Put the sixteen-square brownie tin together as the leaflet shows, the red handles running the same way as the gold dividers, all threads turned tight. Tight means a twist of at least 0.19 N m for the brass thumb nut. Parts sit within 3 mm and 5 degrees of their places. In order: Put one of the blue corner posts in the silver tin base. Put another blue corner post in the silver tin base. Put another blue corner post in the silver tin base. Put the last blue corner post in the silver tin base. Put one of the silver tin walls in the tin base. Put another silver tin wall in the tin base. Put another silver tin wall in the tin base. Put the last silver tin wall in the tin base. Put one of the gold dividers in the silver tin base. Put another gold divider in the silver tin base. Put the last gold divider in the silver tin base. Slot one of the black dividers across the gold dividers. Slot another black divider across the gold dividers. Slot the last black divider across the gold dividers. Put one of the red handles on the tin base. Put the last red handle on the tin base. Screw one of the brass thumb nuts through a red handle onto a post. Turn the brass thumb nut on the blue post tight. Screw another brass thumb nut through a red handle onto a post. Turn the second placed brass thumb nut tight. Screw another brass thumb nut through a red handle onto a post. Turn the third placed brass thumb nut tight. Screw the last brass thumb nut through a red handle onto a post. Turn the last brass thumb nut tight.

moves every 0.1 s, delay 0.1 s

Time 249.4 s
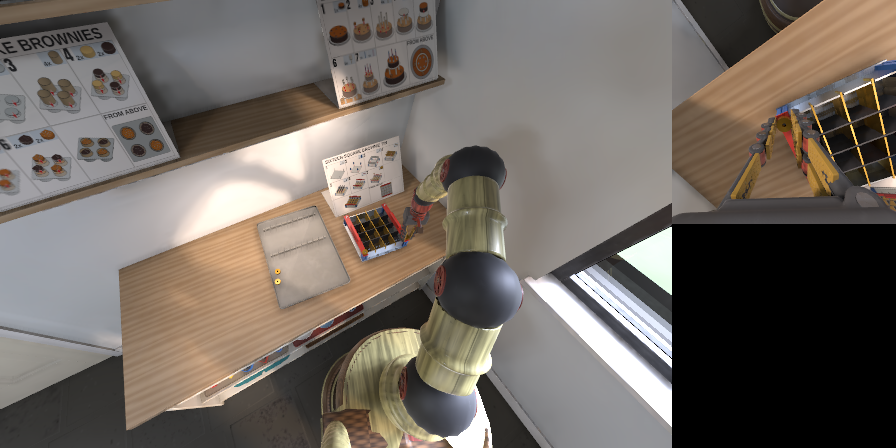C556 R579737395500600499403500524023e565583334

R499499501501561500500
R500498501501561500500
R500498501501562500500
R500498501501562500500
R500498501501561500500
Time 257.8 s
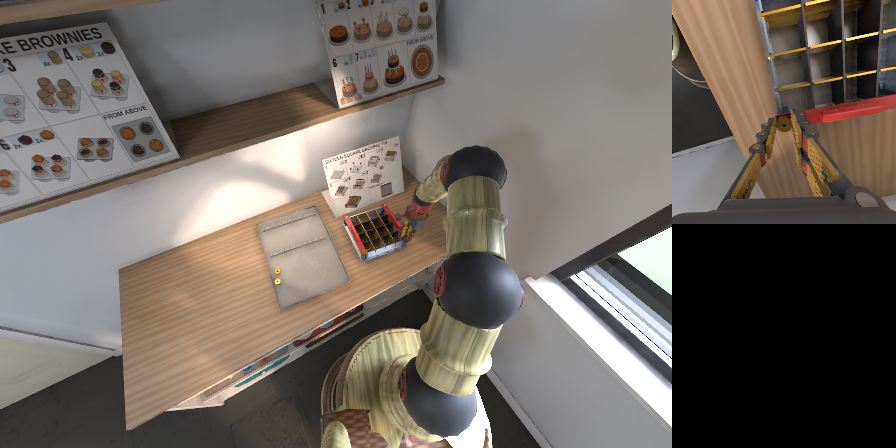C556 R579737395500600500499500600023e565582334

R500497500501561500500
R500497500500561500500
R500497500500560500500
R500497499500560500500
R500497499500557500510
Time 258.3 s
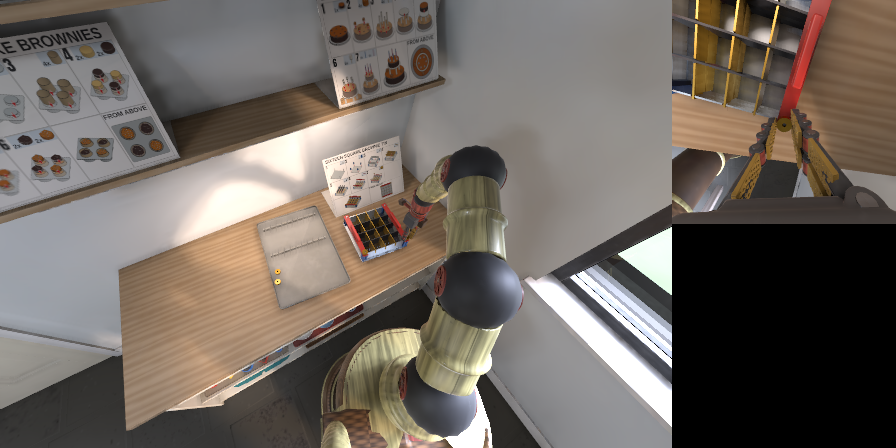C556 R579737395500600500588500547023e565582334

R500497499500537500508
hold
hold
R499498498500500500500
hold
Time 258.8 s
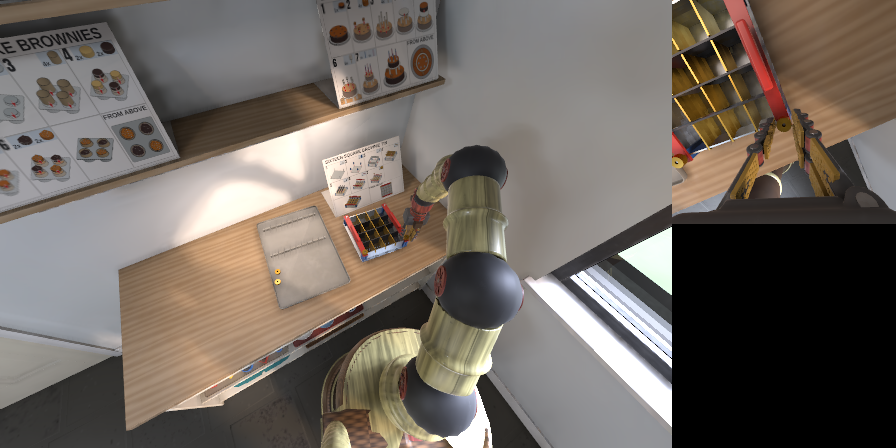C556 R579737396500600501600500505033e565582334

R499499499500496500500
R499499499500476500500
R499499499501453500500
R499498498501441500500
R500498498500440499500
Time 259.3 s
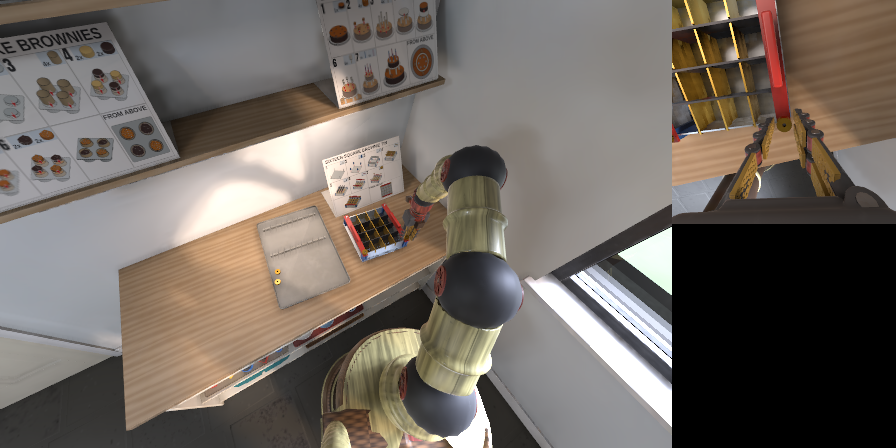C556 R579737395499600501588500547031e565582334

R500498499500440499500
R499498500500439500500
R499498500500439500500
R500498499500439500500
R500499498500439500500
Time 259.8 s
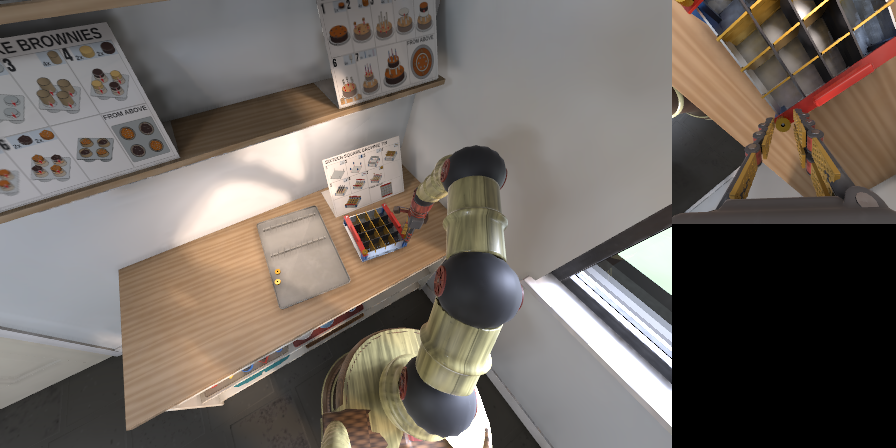C556 R579737396500600500498500600031e565582334

R500498498500439500500
R499498498500439500500
R499498499501440500500
R499499499501440500500
R500498499500439499500
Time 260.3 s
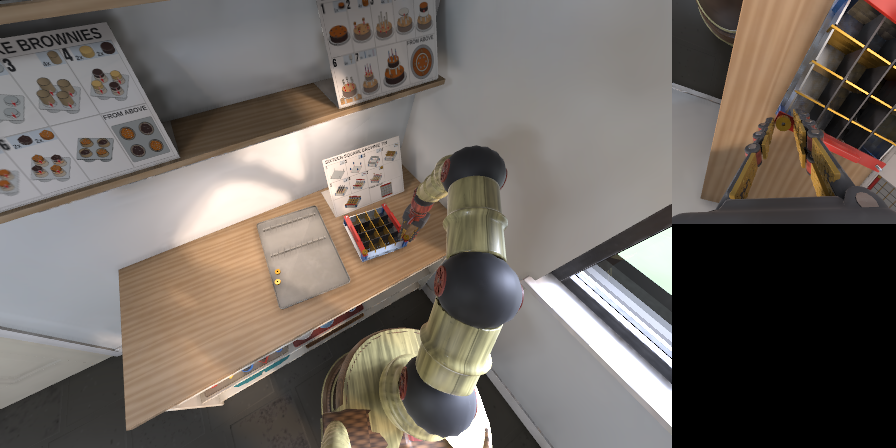C556 R579737395499600500410499544031e565582334

R500498499500439499500
R499498499500439500500
R499498499500439500500
R500498499500439500500
R500498499501440500500
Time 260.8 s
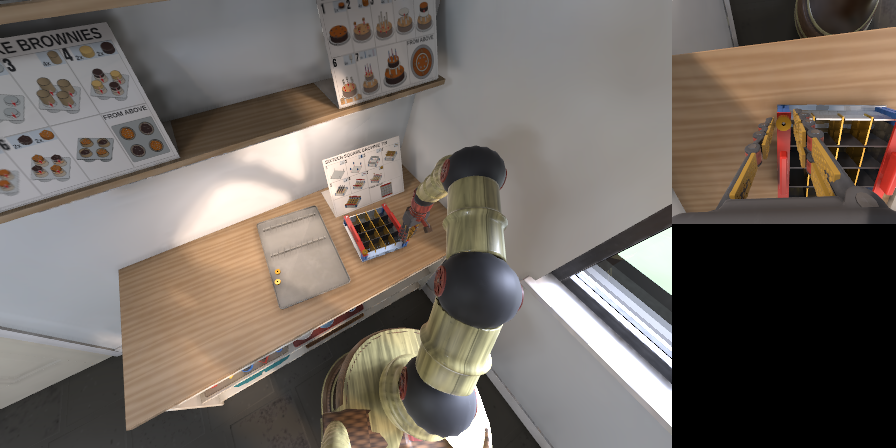C556 R579737396500600500420500440031e565582334

R499499499501440500500
R499498499501439499500
R499498499500439499500
R499498499500439499500
R499498499500439500500
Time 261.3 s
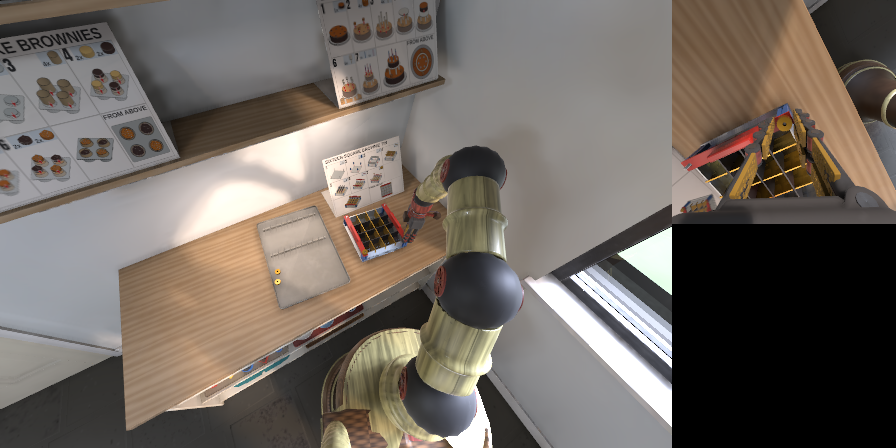C556 R579737396500600500517500401031e565582334

R500498499500440500500
R500498499500444500487
R499498498501464500500
R499498498501486500500
hold
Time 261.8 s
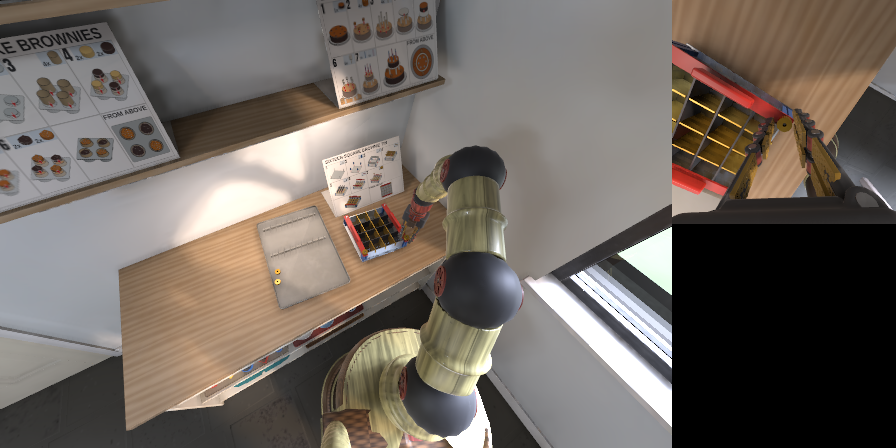C556 R579737395500600501586500449031e565582333

R500498500500500500500
hold
hold
hold
R499498500500500500493
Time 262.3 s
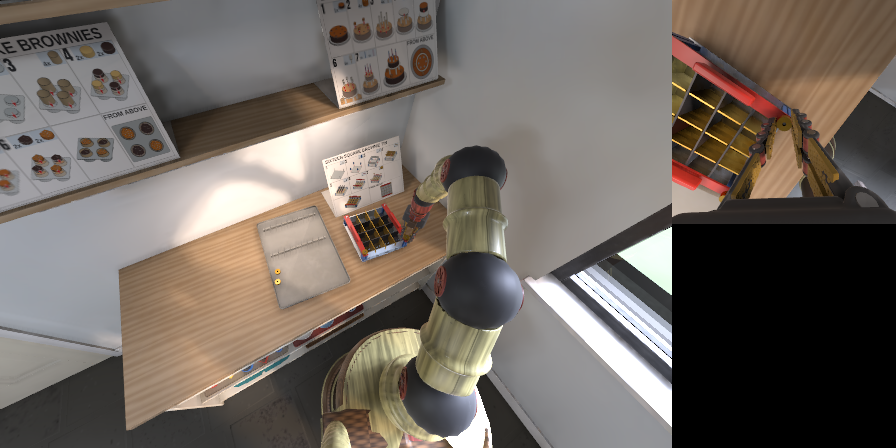C556 R579737396500600501586500449023e565582334

R499498500500500500504
hold
hold
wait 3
R500498499500524500500
R500499499500549500500
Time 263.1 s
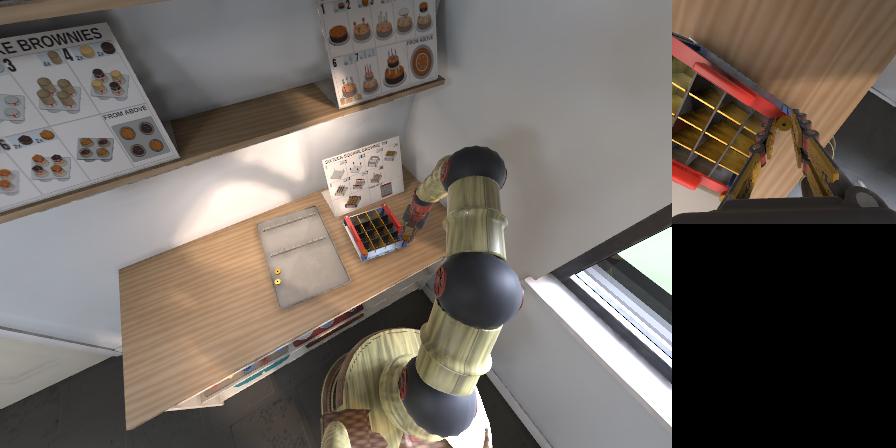C556 R579737396500600500580500440023e565582334

R499499499500560500500
R499498499500561500500
R499498499500561500500
R499499499500561500500
R499499499500561500500
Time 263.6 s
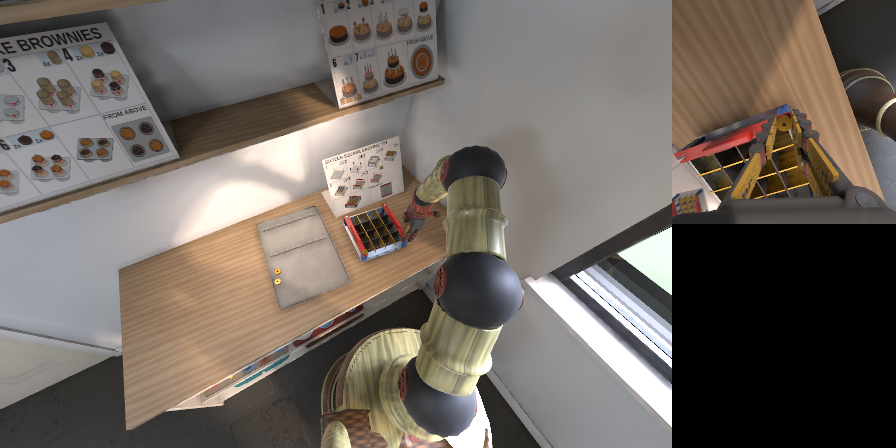C556 R579737395500600500483500401023e565582334

R499499499500561500500
R499498499500561500500
R499498499500561501500
R499498499500561501500
R499498499500561501500
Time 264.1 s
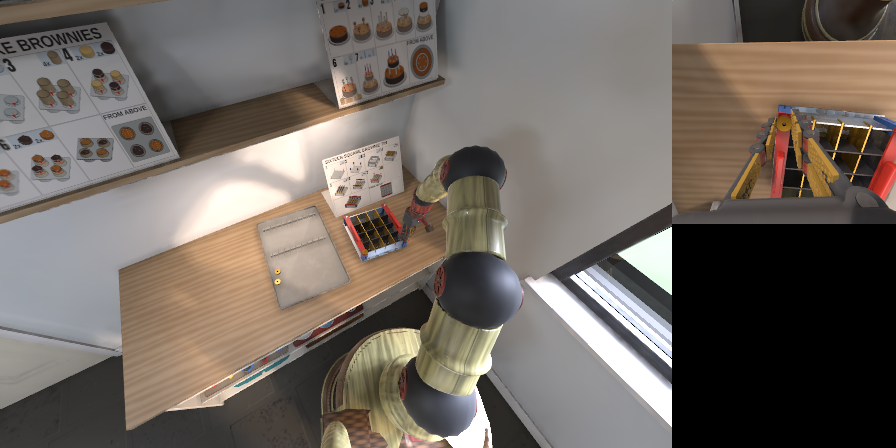C556 R579737395500600500404500470023e565582334

R499498499500560500500
R499498500500560500500
R499499500500561501500
R499499500501561500500
R499498500501561500500
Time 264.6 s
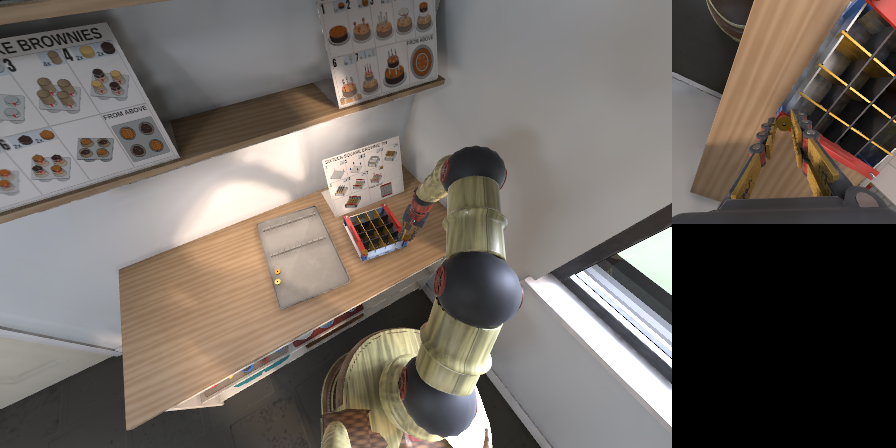C556 R579737396500600500430500571023e565583334

R499498500501561500500
R499498500500561501500
R499498500501561501500
R499498500501561500500
R499498500500561500500
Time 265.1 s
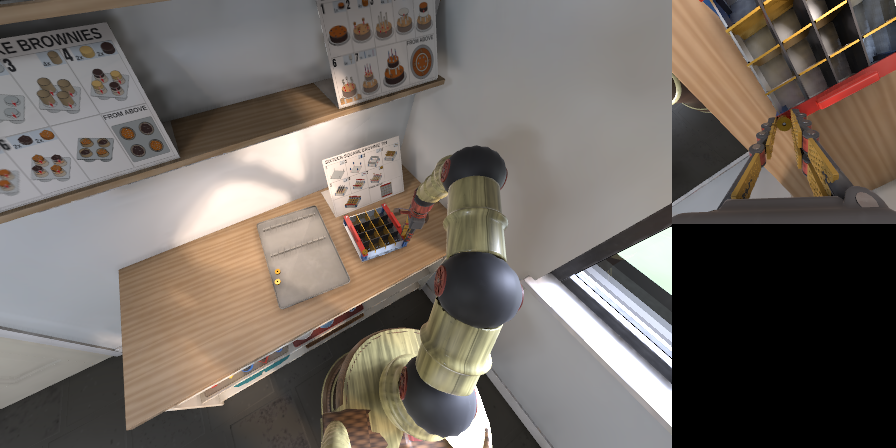C556 R579737395499600500532500595023e565582334

R499498500500561500500
R499498500500561500500
R499498500500560500500
R499498500501556500510
R499498500501537500508
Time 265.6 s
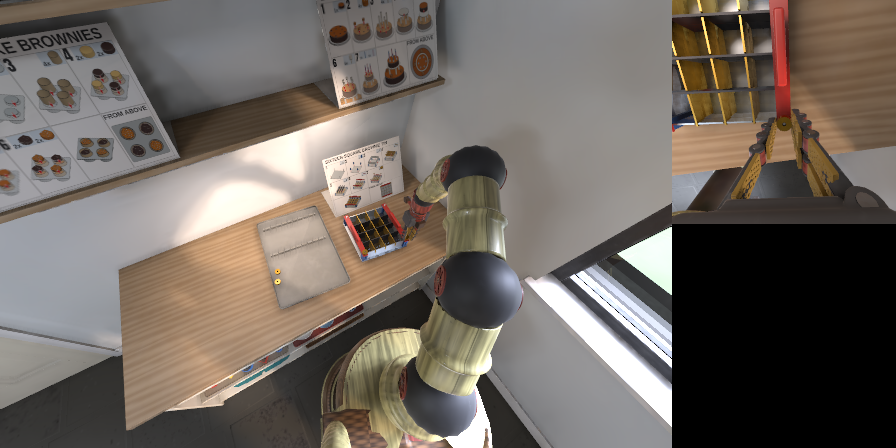C556 R579737395500600501598500517023e565582334

hold
R500498500500502500500
hold
R500499498
R499499498500496500500
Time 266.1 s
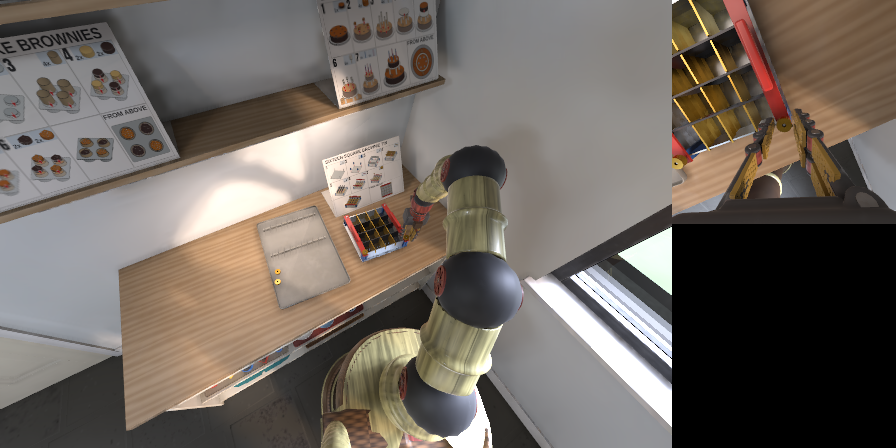C556 R579737396500600501600500505031e565582334

R499498498500478500500
R499498499500458500500
R500498499500448500500
R500499499501445500500
R499498498501445500500
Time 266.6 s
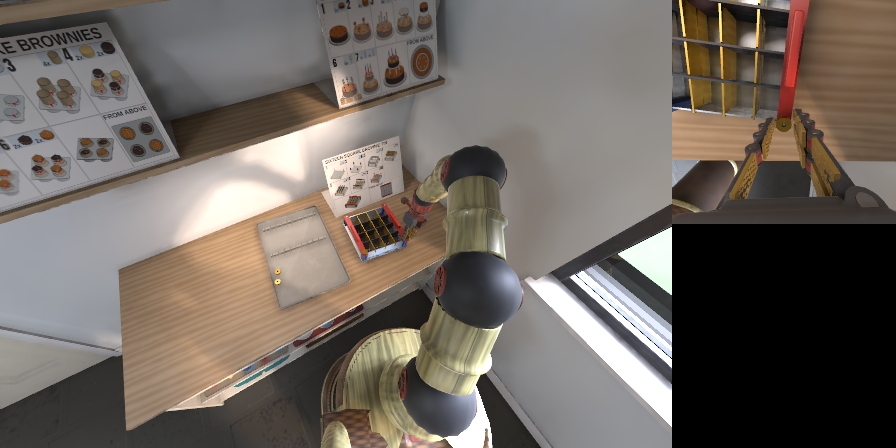C556 R579737396499600501574500568031e565582334

R499498498500445499500
R500498499500445499500
R500498500500445500500
R499498499500446500500
R499498499500446500500
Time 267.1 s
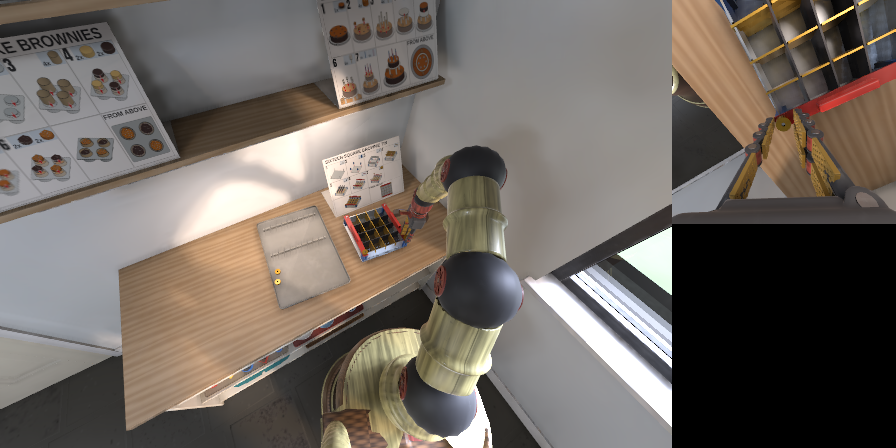C556 R579737396500600501484499599031e565582334

R499499498500445500500
R500498499500445500500
R500498498500445500500
R500498499500445500500
R499499499501446500500
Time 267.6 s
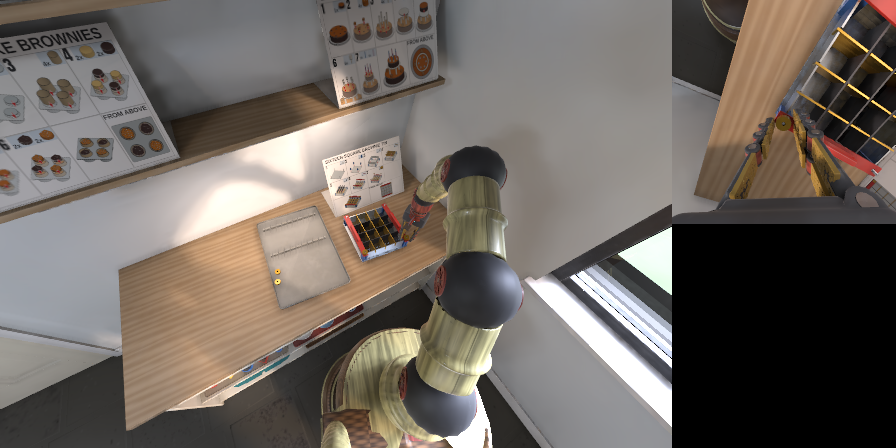C556 R579737395499600500408499540031e565583334

R499499499501446499500
R499498498500445499500
R499498499500449500481
R499498500500467500500
hold
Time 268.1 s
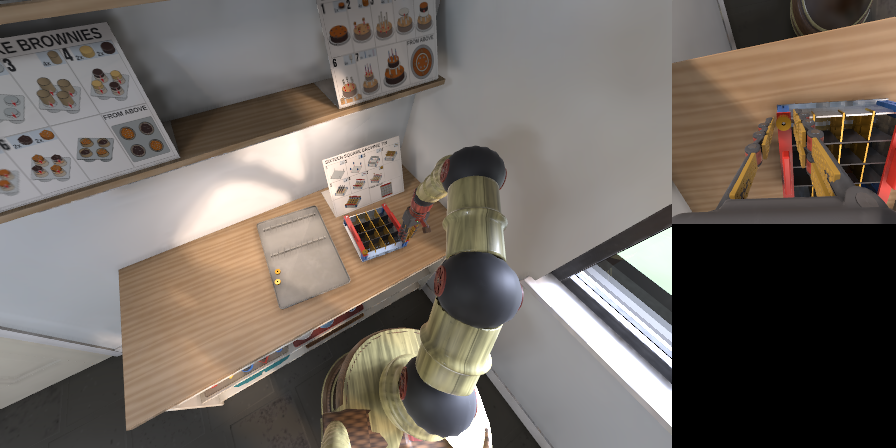C556 R579737396500600500410500456031e565583334

R500498499
hold
hold
hold
hold
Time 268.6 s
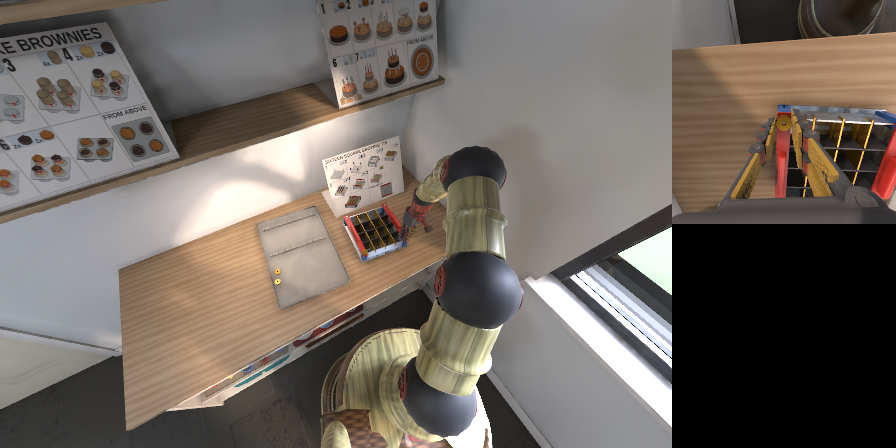C556 R579737396500600500411500455023e565583334

hold
hold
R499498498500522500500
R499498498500545500500
R499498499500555500500
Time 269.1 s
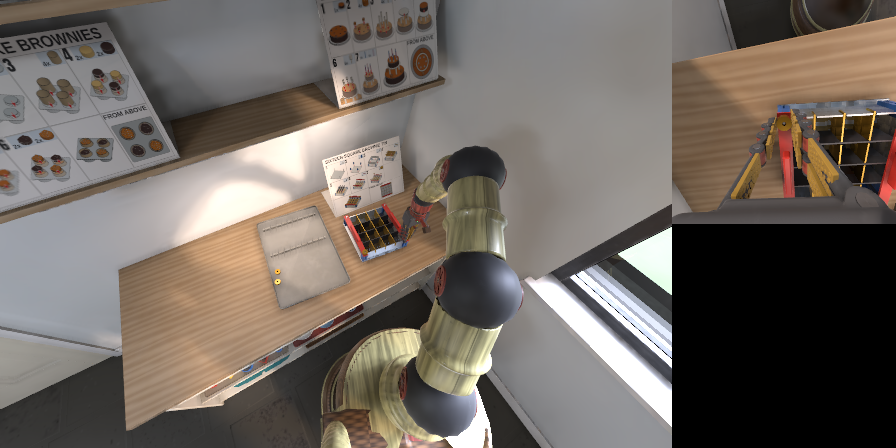C556 R579737395500600500401500484023e565583334

R499498499500555500500
R499498499500556500500
R499498499500556501500
R499498499500556501500
R498498499500556500500
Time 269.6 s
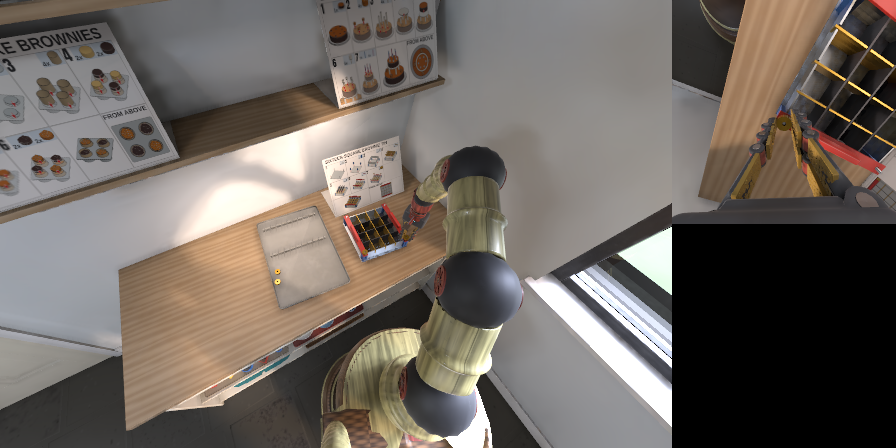C556 R579737395499600500434500575023e565583334

R498498499501556500500
R498498499501556500500
R498498500500556501500
R498498500500554501500
R499498500501543500500
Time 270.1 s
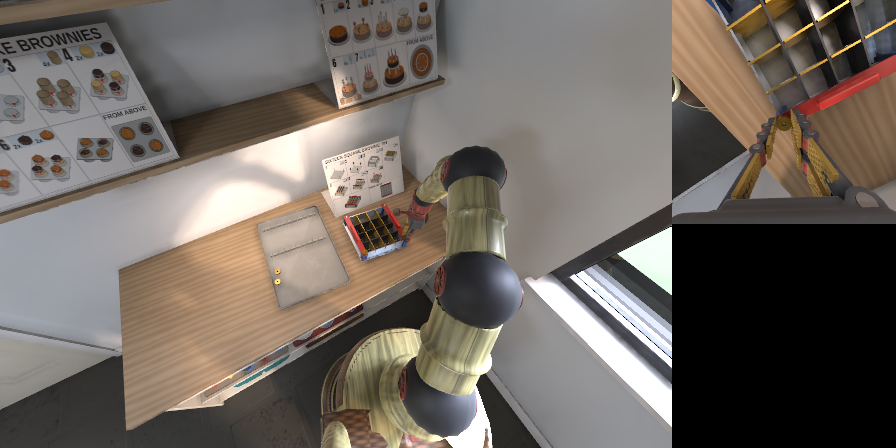C556 R579738395499600500528500596023e565583334

R499498500501530500500
R499498500500524500500
R499498500500522500500
R499498500501522500500
R499498500501521500500
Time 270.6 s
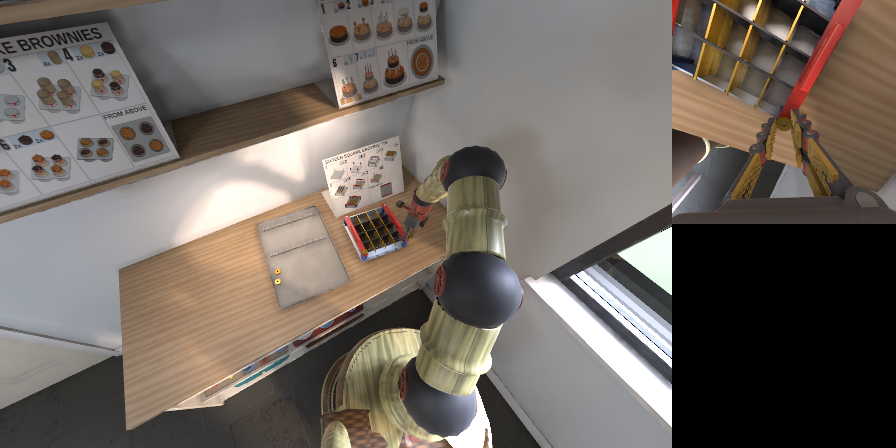C556 R579738395500600500568500573023e565583334

R499498500501517500500
R499498500500511500500
R499498499500499500500
R499498499500495500500
hold
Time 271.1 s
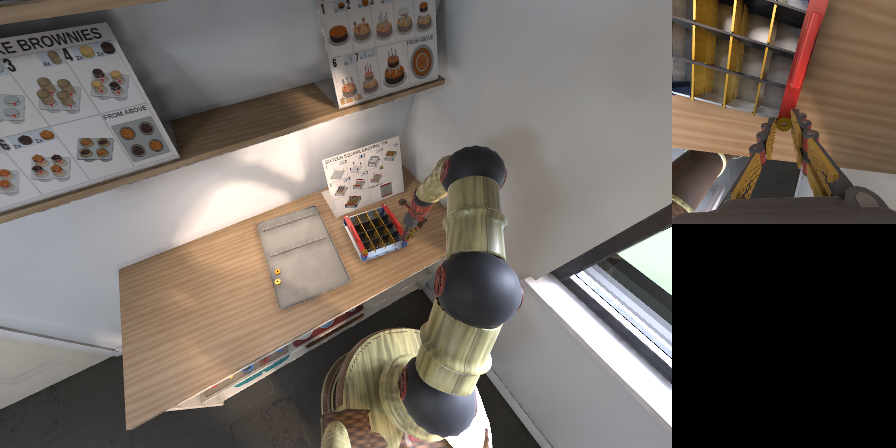C556 R579738395500600500576500564023e565583334

hold
hold
R499498499500509500500
R499498499500517500511
R499498499501515500500
hold
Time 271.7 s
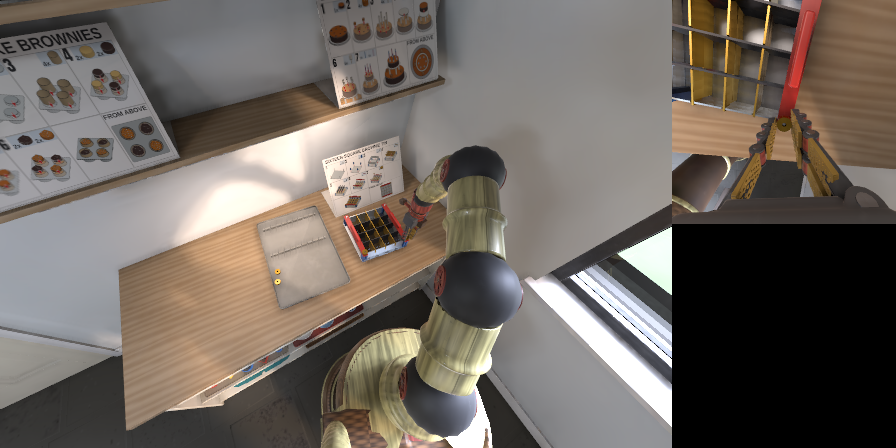C556 R579737395500600500584500554023e565582334

R500498498
hold
hold
hold
hold
R499488499500496500500
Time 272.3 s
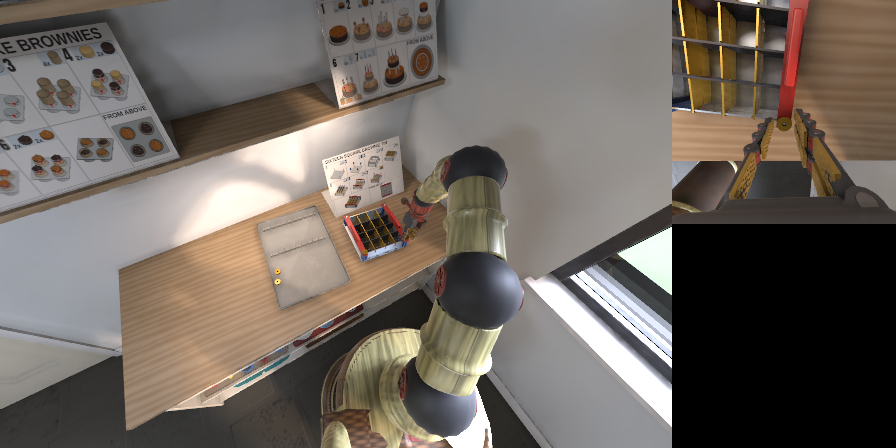C556 R579737395500600501586500551034e565582334

R497477498500490500497
R484469496500481500500
R467471489499473500500
R449479486500464499500
R438489484500458500500
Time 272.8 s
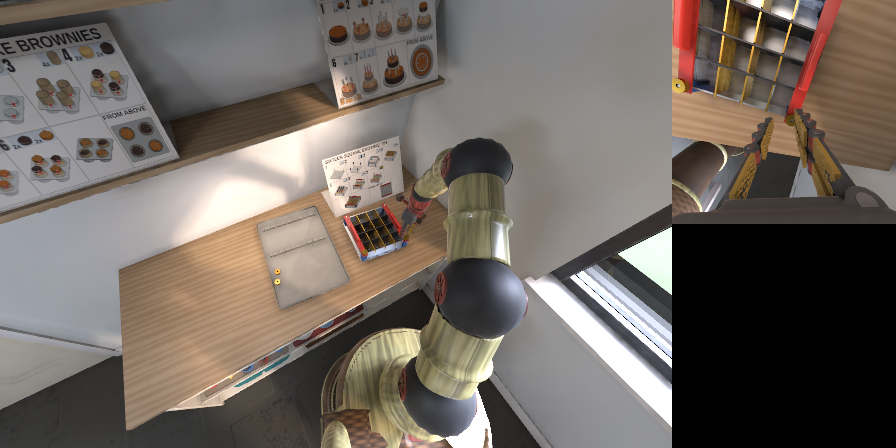C556 R570726393500600501566499575031e557572328

R436496483499454500500
R440498485499453500500
R445499485499453501500
R448499485499453501500
R450498486500454501500
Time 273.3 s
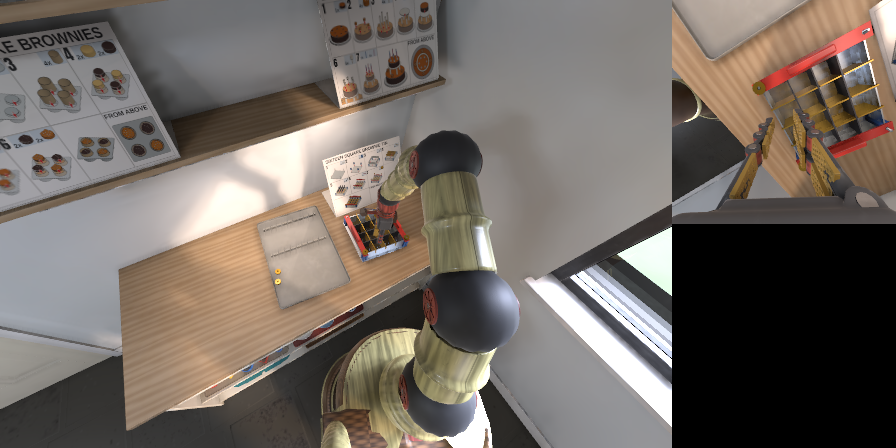C556 R540725385501600500489500599031e541568325

R450498487500454501500
R451499487500453501500
R453500487499453501500
R454499487499453501500
R454499487500453501500
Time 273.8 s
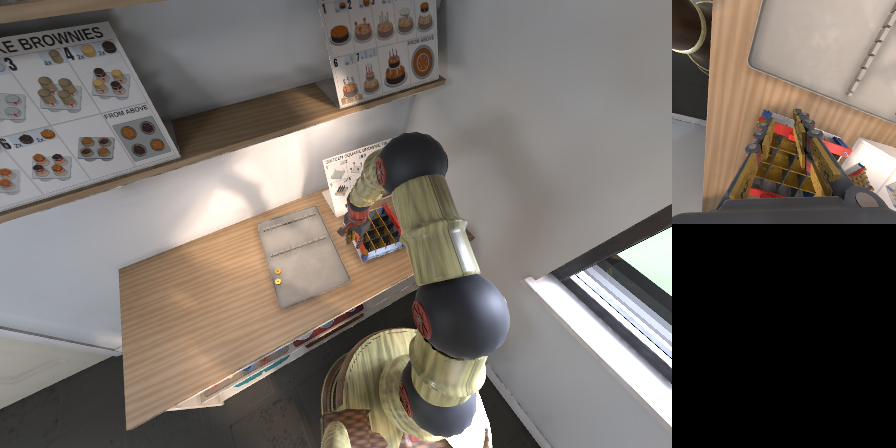C556 R514725379500600500418500557031e526567322

R454499487500453501500
R454499487500453501500
R454498488500453501500
R454498487500454500500
R453498487500454500500
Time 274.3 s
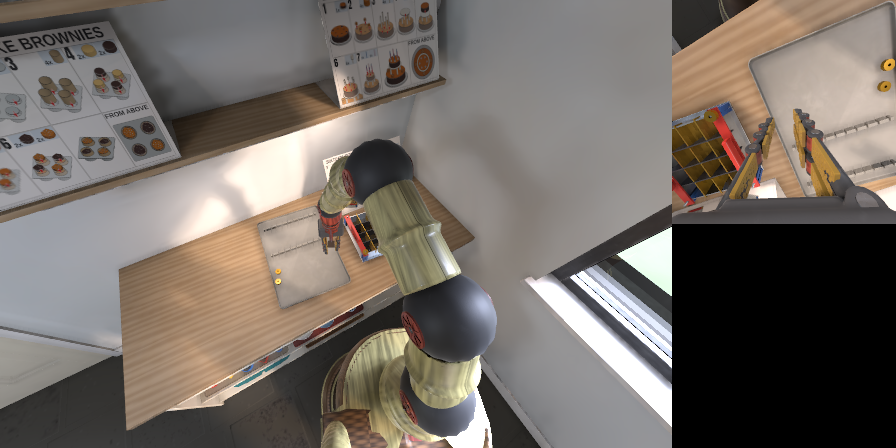C556 R489725373500600500403500475031e512568318

R451499487499453501500
R449498487499453501500
R448498487500453501500
R446499485500453501500
R443500484500454501500
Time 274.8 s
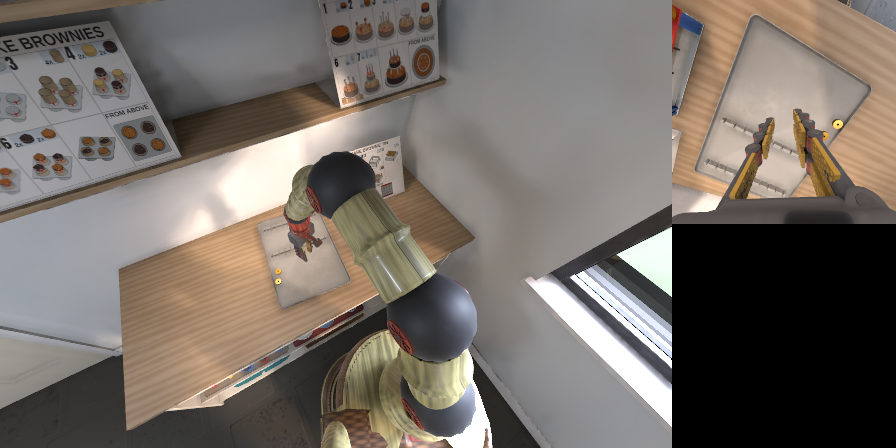C556 R463725366501600500455500411031e498571314

R439505484500455501500
R441513484500457501500
R460527488500464501500
R481535494500473501500
R496531498500483501500
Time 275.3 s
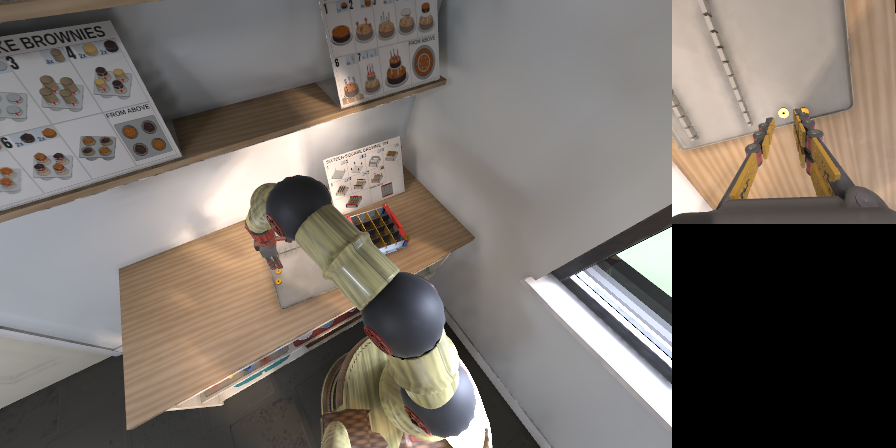C556 R437733360501600500527500404031e483583313

R501519500500491501500
R502507500500496501500
hold
R501499499501500501500
hold
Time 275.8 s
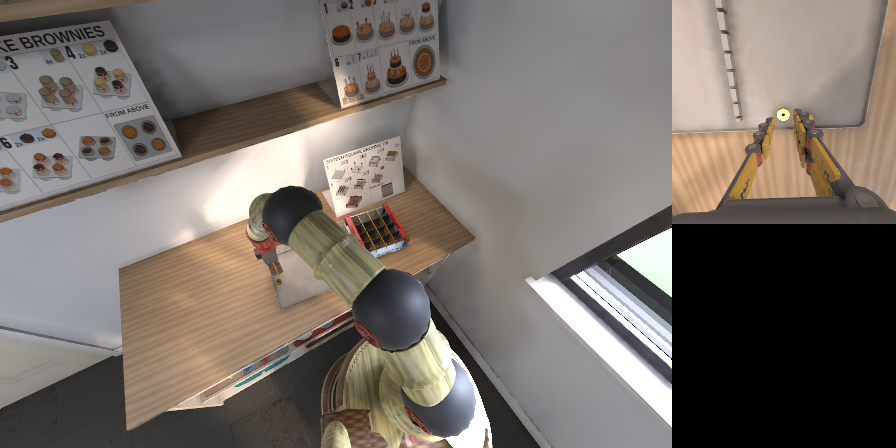C556 R436741360500600500539500408031e481587314

hold
hold
hold
R503498499
R504498499
hold
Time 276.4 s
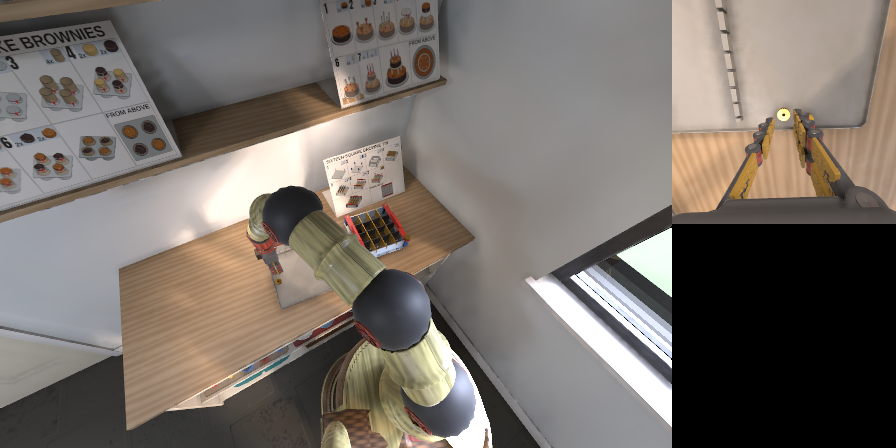C556 R436741360500600500539500408031e482587314

hold
hold
R501510500
R501521501499501500500
R502524500
